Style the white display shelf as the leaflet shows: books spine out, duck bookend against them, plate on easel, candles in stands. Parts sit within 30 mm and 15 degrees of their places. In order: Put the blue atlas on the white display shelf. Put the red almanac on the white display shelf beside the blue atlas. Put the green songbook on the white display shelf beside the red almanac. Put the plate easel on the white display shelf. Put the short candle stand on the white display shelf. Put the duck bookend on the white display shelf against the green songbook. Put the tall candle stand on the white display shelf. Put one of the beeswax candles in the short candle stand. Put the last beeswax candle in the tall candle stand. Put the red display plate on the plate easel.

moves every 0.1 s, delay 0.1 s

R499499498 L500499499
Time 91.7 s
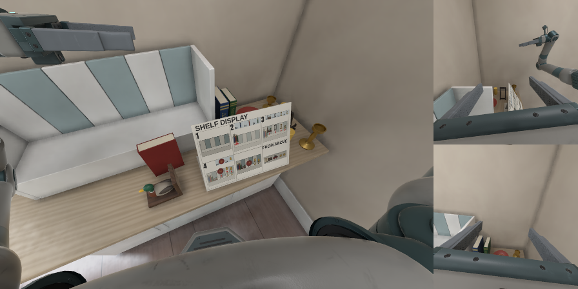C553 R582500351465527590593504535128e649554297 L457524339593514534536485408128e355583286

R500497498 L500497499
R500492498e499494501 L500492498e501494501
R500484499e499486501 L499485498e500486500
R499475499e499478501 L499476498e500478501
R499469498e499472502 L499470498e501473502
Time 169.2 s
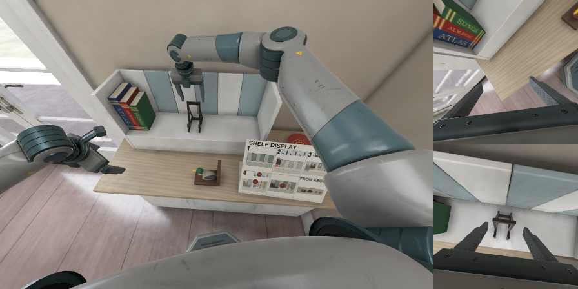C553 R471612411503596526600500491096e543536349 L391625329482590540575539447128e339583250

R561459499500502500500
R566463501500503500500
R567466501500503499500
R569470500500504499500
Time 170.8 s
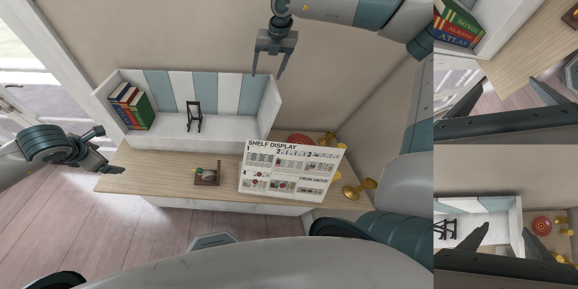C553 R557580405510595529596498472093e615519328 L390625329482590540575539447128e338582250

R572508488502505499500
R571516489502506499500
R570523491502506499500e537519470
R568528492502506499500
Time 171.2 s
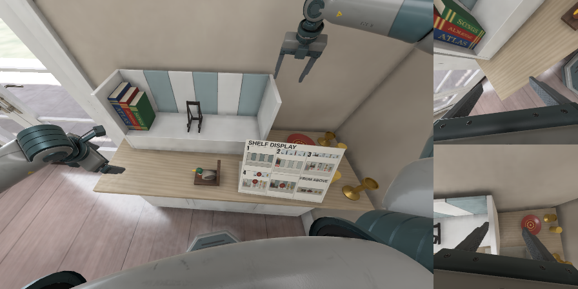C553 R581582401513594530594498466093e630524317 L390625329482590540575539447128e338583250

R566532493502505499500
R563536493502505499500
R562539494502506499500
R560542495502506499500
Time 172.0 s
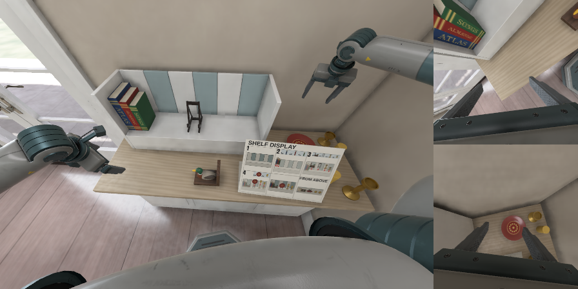C553 R621606397518593532589498455093e647539299 L390625330482590540575539447128e338583250

R554548497503506499500
R554550497503506499500
R553550497502505500500
R552551497502505500500
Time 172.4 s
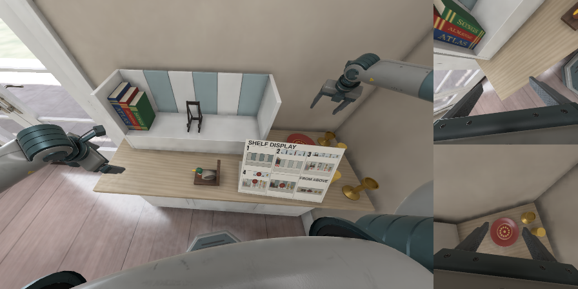C553 R639622396521592533586499449093e651544294 L390625330482590540575539447128e338583250

R550551498502504500500
R549552498502504499500
R548552498502503499500
R548553499502502499500e493515511
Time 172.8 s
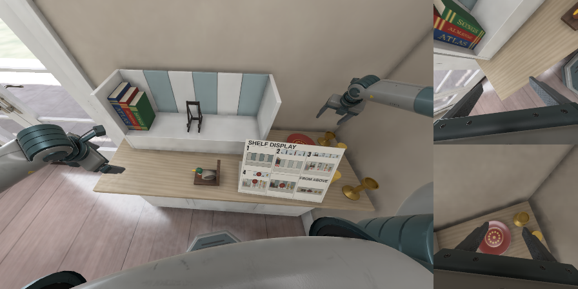C553 R656639395522592533583500445093e651550293 L390625330482590540575539447128e338583250

R546552499502502499500e490516517
R542547499
R536540499
R527531499
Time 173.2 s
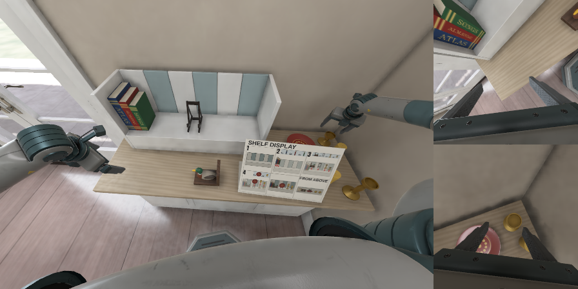C553 R671657395523591534582500443093e649555297 L390625330482590540575539447128e338583250

R519522500
R511512500
hold
hold
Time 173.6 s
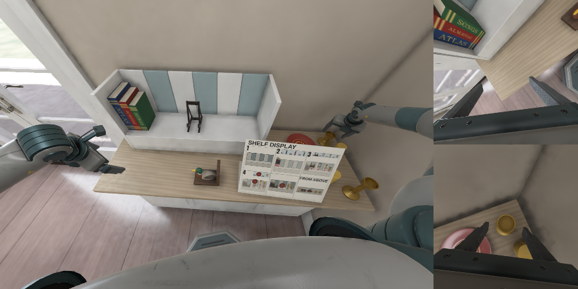C553 R679666395524591534582500443093e646560300 L390625330482590540575539447128e338583250

hold
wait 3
R497498498
hold
R497498498
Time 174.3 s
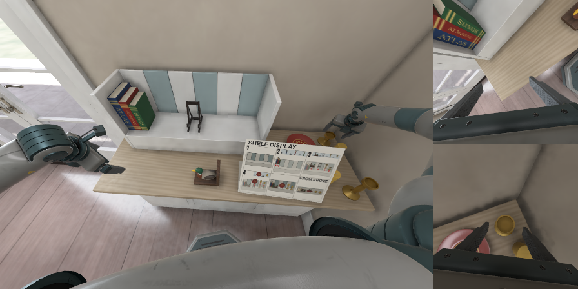C553 R679666395524591534582500443093e646560300 L390625330482590540575539447128e338583250

hold
hold
hold
R500501501
R502505504
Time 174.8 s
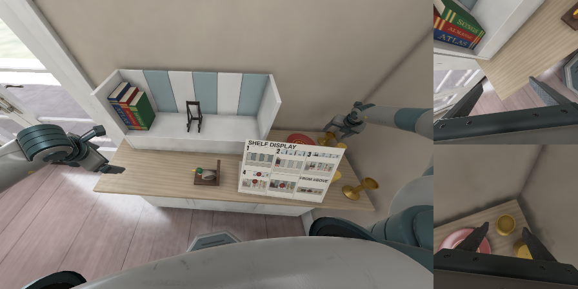C553 R679666395524591534582500443093e646560300 L390625330482590540575539447128e338583250

R504513507
R506520510
R507523510
R506523510
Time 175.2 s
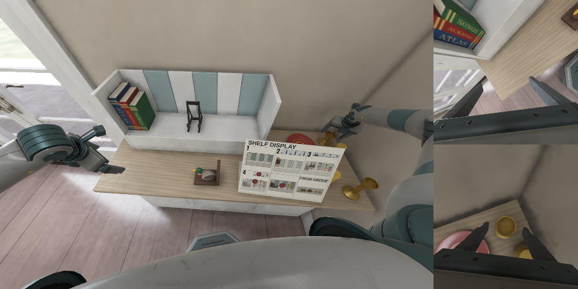C553 R680671397524591534582500443093e644563304 L390625330482590540575539447128e338583250

R505518507
R504513504
R502506502
hold
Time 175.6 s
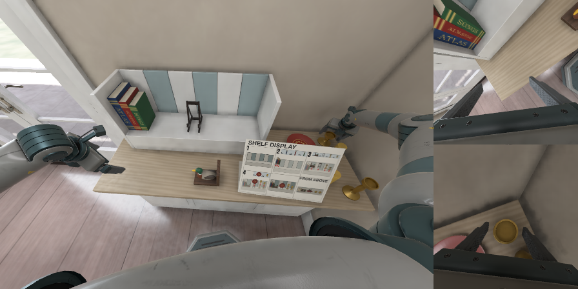C553 R682677400524591534582500443093e639571309 L390625329482590540575539447128e338583250

hold
R500499499500501500460
R500499499500501500460
R499499499500500500460
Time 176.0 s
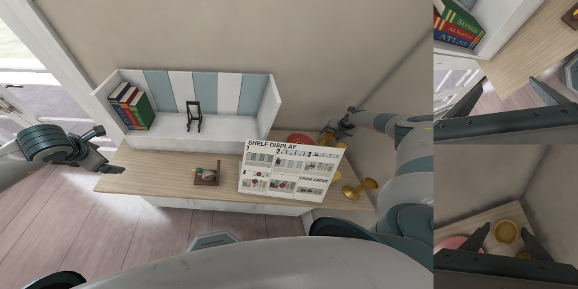C553 R682678400524591534582500442070e638572309 L390625329482590540575539447128e338583250

R499498499501500500460
R499497499500500500490
R499493499500500500490
R499485499500500500490
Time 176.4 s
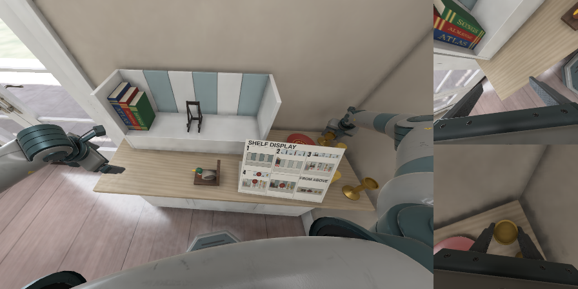C553 R682678400524591534582500442060e638572309 L390625329482590540575539447128e338583250

R499471498
R497459496
R487449491
R476446486
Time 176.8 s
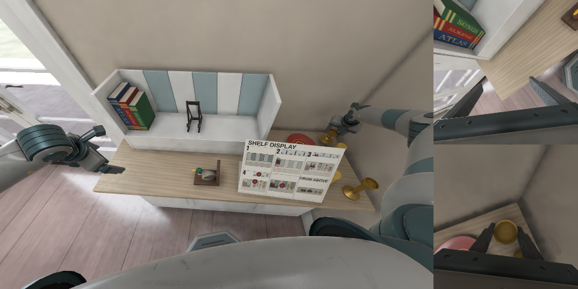C553 R682670399524591534582500442060e640567307 L390625329482590540575539447128e337583250

R464446479
R455448474500499500500
R450450471
R447452470500498500500
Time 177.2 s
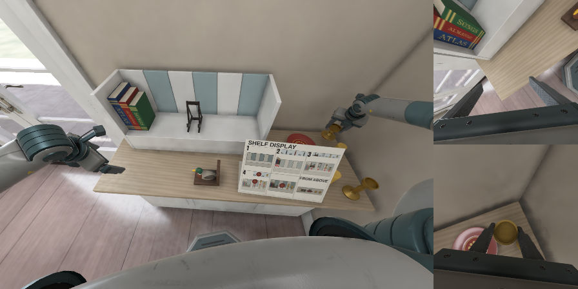C553 R671653394524591534582500442060e649555296 L390625329482590540575539447128e337583250

R446454470
R445455469500498501500
R445456469500498501500
R444457468500497501500
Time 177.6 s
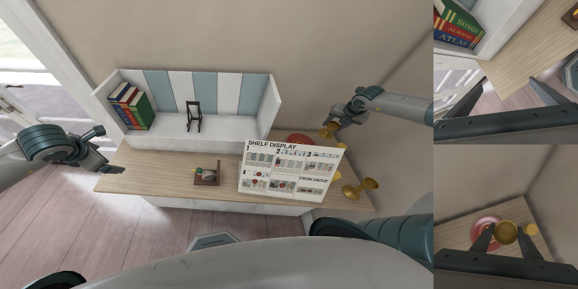C553 R654639385524591535583500444060e655551283 L390625330482590540575539447128e338583250

R444458468
R443459469500497500500
R441460470
R440461471500497500500e498492503
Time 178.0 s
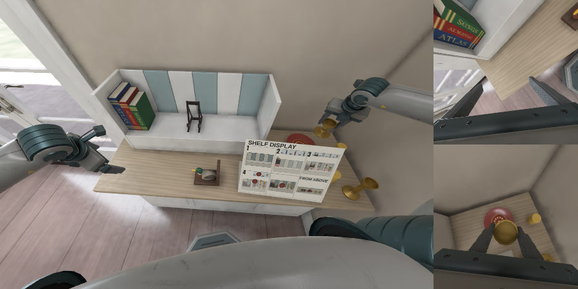C553 R636626375523590536584500446060e658550276 L390625330482590540575539447128e338583251

R438463472e496489510
R437465474499497501500e493487517
R435467475499497501500e490485524
R434469477499497500500
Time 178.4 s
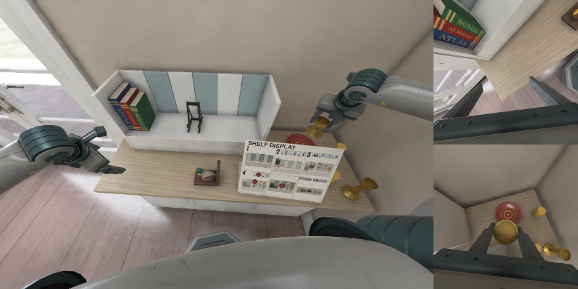C553 R616615367522590537586501448060e657548277 L390626330482590540575539447128e338583250

R432470479499497500500
R431473481499497500500
R429475482499497500500
R429477484500497500500e464472555
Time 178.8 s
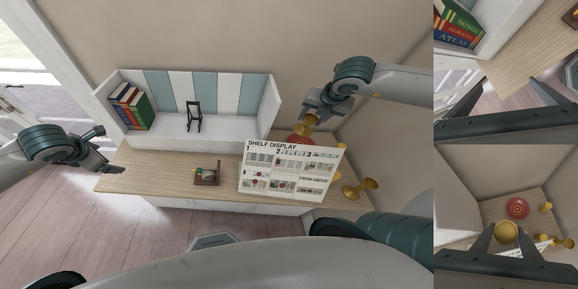C553 R595605361520591537587500451060e653542288 L390625330482590540575539447128e338583251

R427479487500497500500e459470558
R426482489500497500500e453468559
R426485491499497500500e445471560
R425487493e440473559
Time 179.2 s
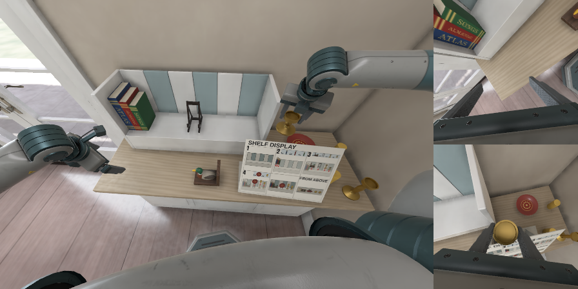C553 R571599358520590538589500454060e642533306 L390625330482590540575539447128e338583250

R425489495500497501500e434477555
R425491496500497501500e430479551
R426493498500497501500e429480545
R426494501500497500500
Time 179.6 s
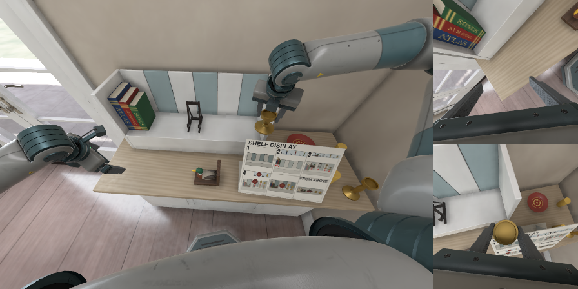C553 R547596357518591538590500456060e622524325 L390625329482590540575539447128e338583250

R426495503500497500500
R426496506500497500500
R427498509e427495527
R428499512501498501500e429498522
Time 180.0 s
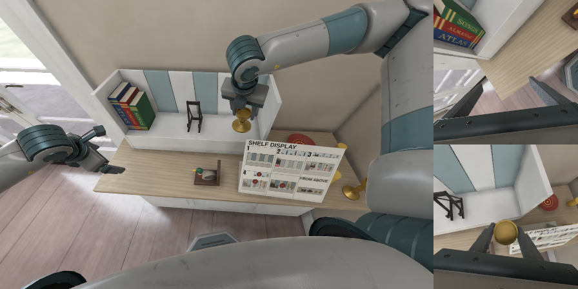C553 R524595360518591538591499459060e598520338 L390625329482590540575539447128e338583250

R429501517501498501500e432501518
R431503523501497501500e436506515
R436506531e440510512
R443509538e446513509
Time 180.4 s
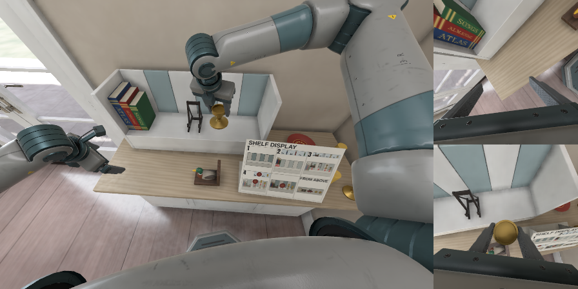C553 R500596366517591539592499461060e575519345 L391625329482590540575539447128e338583250

R456511542e457515507
R468511542e468515505
R481509536e480514504
R491507527e488509502
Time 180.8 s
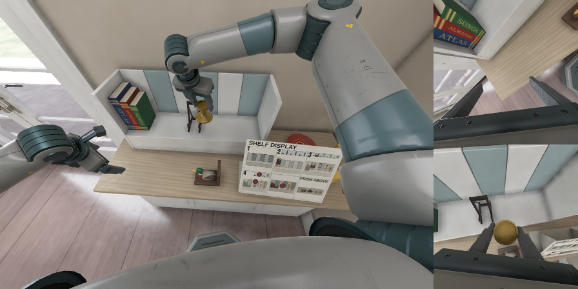C553 R486600379517591538592499461060e560524348 L391625329482590540575539447128e339583250

R497503517e494506501
hold
hold
hold
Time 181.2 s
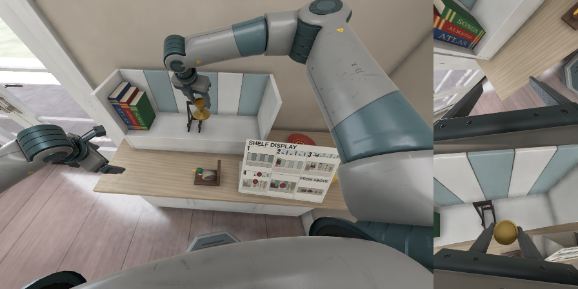C553 R484602385516591539592500462060e557526348 L391625329482590540575539447128e339583250

hold
hold
hold
R504499499
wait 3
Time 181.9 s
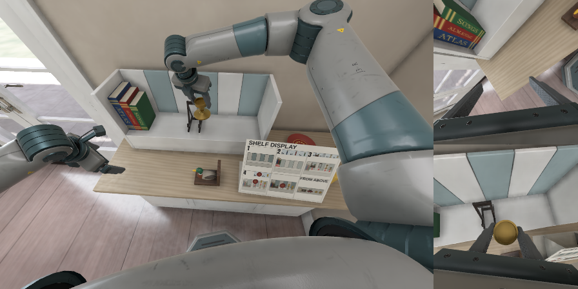C553 R484602385516591539592500462060e557526348 L391625329482590540575539447128e339583250

R502498499
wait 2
B500500499
B500503491
B500508477
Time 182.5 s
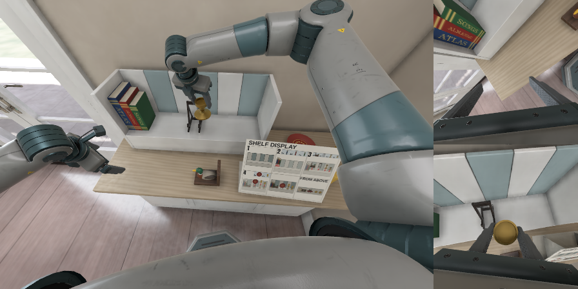C553 R485602385516591539592500462060e557526349 L391625329482590540575539447128e339583250

B501514461
B501519448
B502522438
B502525430
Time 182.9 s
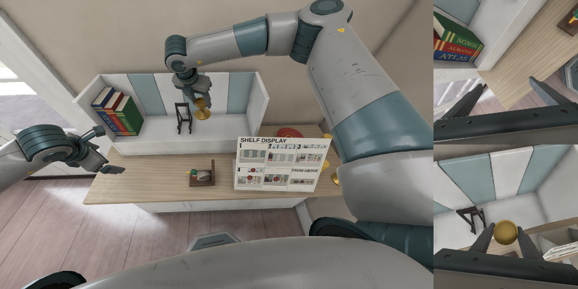C553 R484602385516591539592500462060e555526350 L390625329482590540575539447128e339582246

B502526426
B502526426
B502525430
B502522437
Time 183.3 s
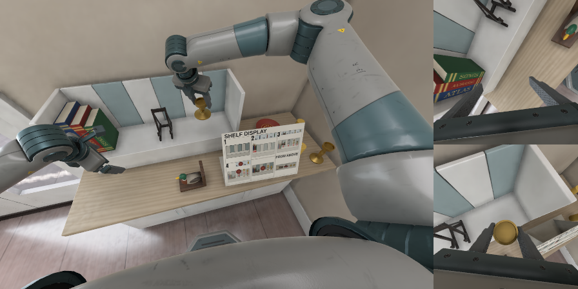C553 R485602385516591539592500462060e555526350 L391625329482590540575539447128e339583246

B502518447
B501514461
B500509476
hold
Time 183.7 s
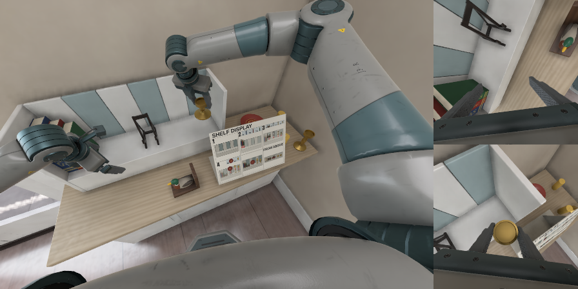C553 R485602385516591539592500462060e557526349 L391625329482590540575539447128e339583249

hold
hold
hold
hold
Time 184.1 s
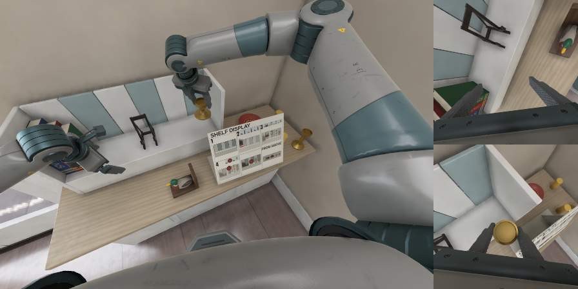C553 R485602385516591539592500462060e557526349 L391625329482590540575539447128e338583250

hold
hold
hold
hold
R501503502
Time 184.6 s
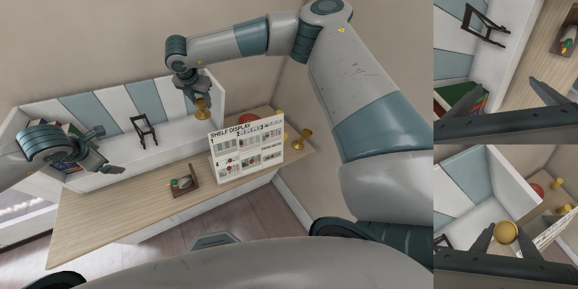C553 R485602385516591539592500462060e557526348 L391625329482590540575539447128e339583250

R500509507
R499521516
R498531525
R497543533
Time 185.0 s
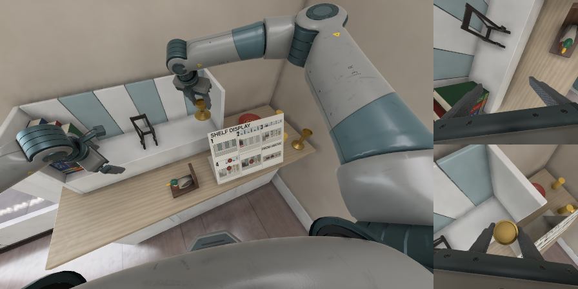C553 R484606389516591539592500462060e557528349 L391625329482590540575539447128e339583250

R496550539
R496555543
R496556544
R496552540500499500500
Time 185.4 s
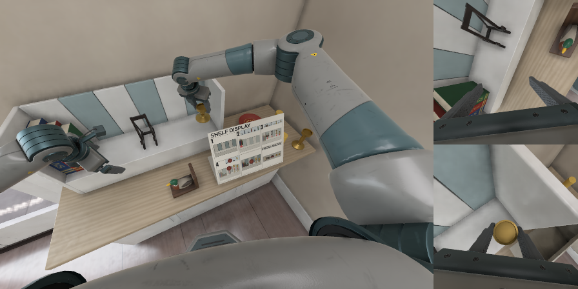C553 R483623401516591538592500461060e552539350 L391625329482590540575539447128e339583250

R497546535
R497534527
R499523518
R499511510
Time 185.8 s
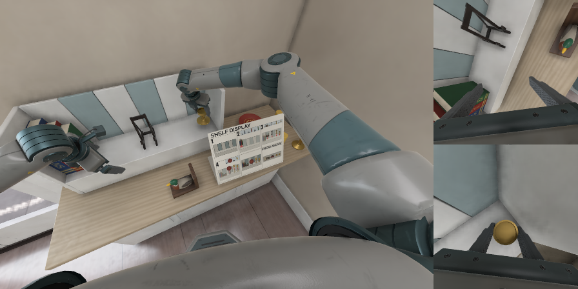C553 R482638413517591538592499462060e545551350 L391625329482590540575539447128e339583250

hold
hold
hold
hold
hold
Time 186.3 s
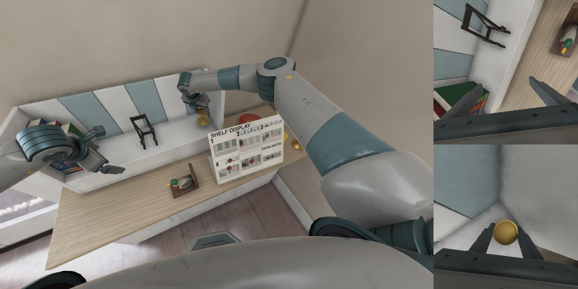C553 R481640415516591538593500462060e543554350 L391625329482590540575539447128e339583250

hold
R501498498
R500498498
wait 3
R502501499 L505501500
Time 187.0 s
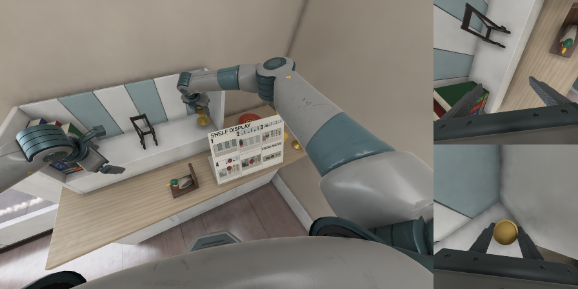C553 R481640415516591538593499462060e543554350 L391625329482590540575539447128e339583250

R502504499 L511503501
R502509499500500501500 L521508502499502499500
R501513499 L531512503497504499500
R501513499 L542518503495507497500
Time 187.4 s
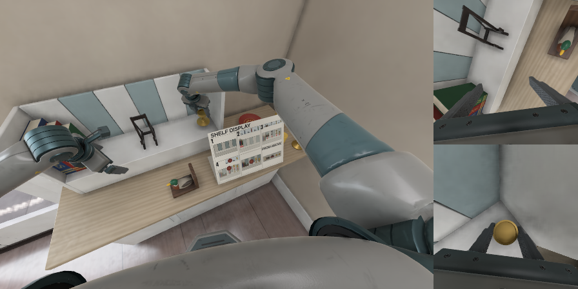C553 R481642415516591538593500462060e543555350 L394627330483590540575538446128e340585252

R501510499 L549522501492511496494
L555525498491514494500
R501501498501500500524 L558526494490517492496
L560527490489518491500
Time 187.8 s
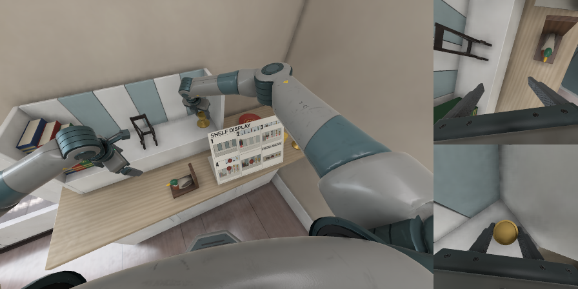C553 R481646415516591538592500462060e543558350 L410634330492594533569529434118e346593262

R501499498500500500500 L560528488489518491500
R501495497 L560528485490518490500
R500488494 L559528483491518490500
R498475489e501482501 L557527483492518490500
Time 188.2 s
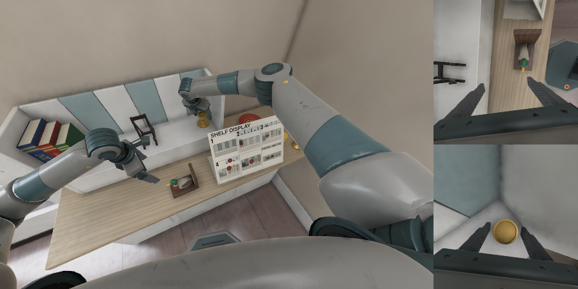C553 R481645414516591539592500462084e543558350 L429644326507597522556514419118e354601269

R496462483 L554526486493516490497
R497450476 L549523494495513492497
R500443470 L542520501496509494500
R506439466500500501500 L531515506
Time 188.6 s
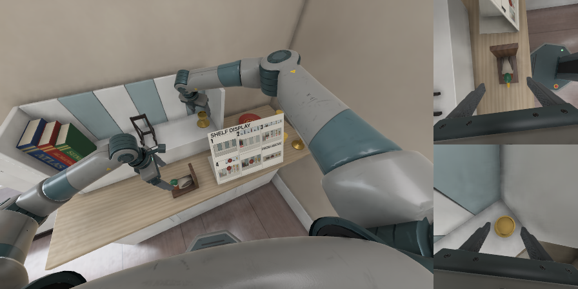C553 R480633409515591539593501462084e544550350 L445652322520597512542502409115e361609272

R510437464 L521509508
R514437462500500502500 L511504506
R516437461500499502500
R521438462500499502500
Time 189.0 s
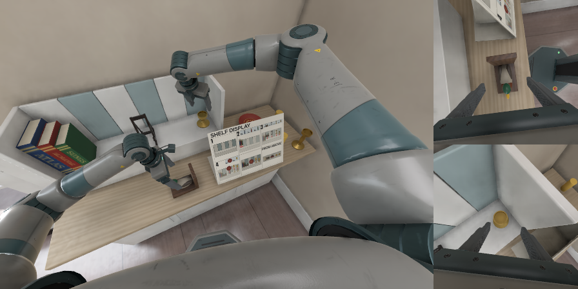C553 R482613398514591540593502462084e552537350 L452656324522597509539500408115e367613276

R527440465500499502500e535462492
R537445473500499502500e543465490
R547450482500499502500e551471488
R558459493500499502500e561479486
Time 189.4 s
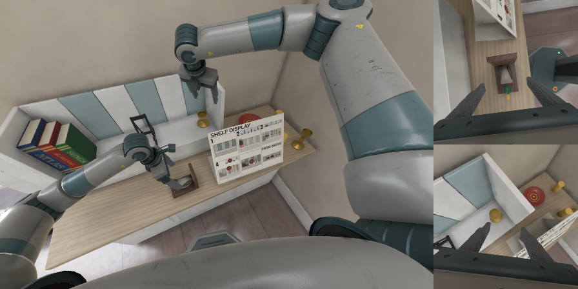C553 R490595388511590541593505464084e565524348 L452656325522597510540500408115e367613277

R565468503500499502500e565488484
R569478512500499502500e567495482
R570485518500499502500
R569491522501499502500
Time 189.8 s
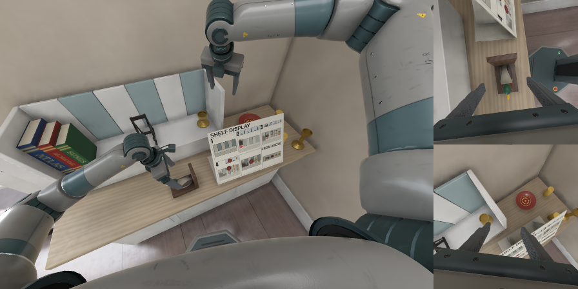C553 R510585389508590542594508465084e585518342 L452656325522597510540500408115e367613277

R568496525501499502500
R567501527501499502500
R567505528501499502500
R566512528501499502500e546519478
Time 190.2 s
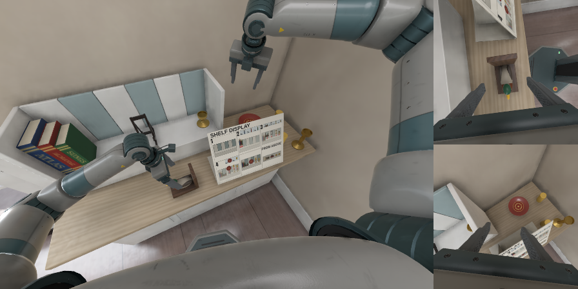C553 R532584397505590543594511467084e605521335 L452656325522597510540500408115e367613277

R564519527501499502500
R558530524501500502500
R551539521
R538546516501500501500
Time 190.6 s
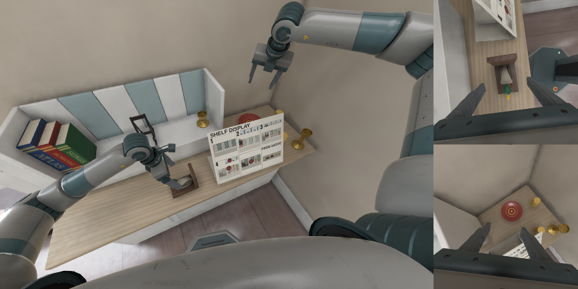C553 R552591405502590543594513468084e619528327 L452655325522597510540500408115e366613277

R525547510
R513539505
R506528502e501511501
R502515500
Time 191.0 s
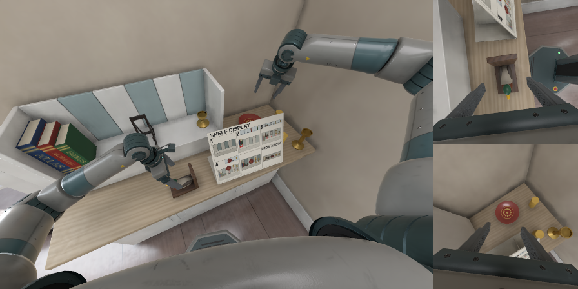C553 R561605409501590543594514468084e625537324 L452655325522597510540500408115e366613277

hold
hold
hold
hold
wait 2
